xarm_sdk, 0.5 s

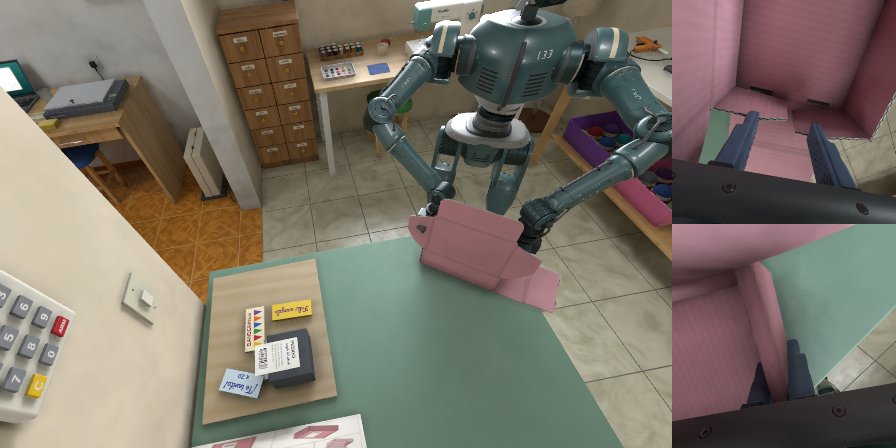R 483 -122 823, 14 -2 -99, -17 -99 0, 9. L 525 111 885, 1 0 -100, -98 18 -1, 50. Base. Camera 1156 -134 1727, -57 -27 -78, -34 94 -8
right.set_servo_cartesian([482.7, -121.7, 822.9, -179.8, -8.0, -9.9])
right.set_gripper_position(67)
left.set_servo_cartesian([524.8, 110.9, 885.2, -179.7, 0.1, -100.3])
left.set_gripper_position(384)
base.move(0.0, 0.0, 0.0)

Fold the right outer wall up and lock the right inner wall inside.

right.set_servo_cartesian([490.4, -128.1, 813.4, -179.8, -21.9, -9.9])
right.set_gripper_position(31)
left.set_servo_cartesian([524.5, 113.1, 869.4, -181.3, 0.5, -100.0])
left.set_gripper_position(393)
